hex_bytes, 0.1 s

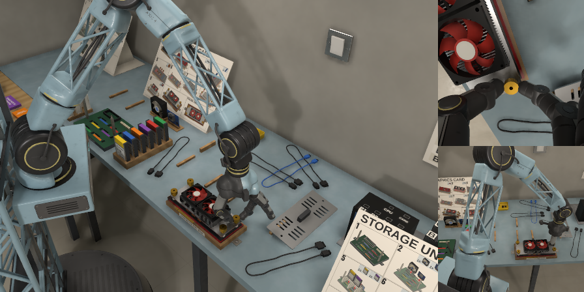R 55 913 855, 1 100 1, 94 -1 34, 18, tips 0 -22 176, 30 106 172, 0 20 178, -30 100 175. Base. Camera 983, 0 61 79, 100 0 0

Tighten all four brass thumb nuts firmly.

7FA7FE7B9800800800E2680080080080080080080080E7FD800800800800800800
